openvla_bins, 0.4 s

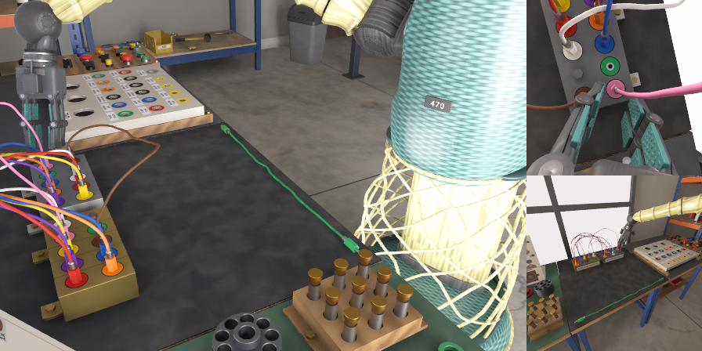R -453 -76 968, -2 99 17, -100 -2 2, 35. Base. Camera 531, 0 -86 -51

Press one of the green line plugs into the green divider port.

131 76 112 128 137 133 80 128 128 128
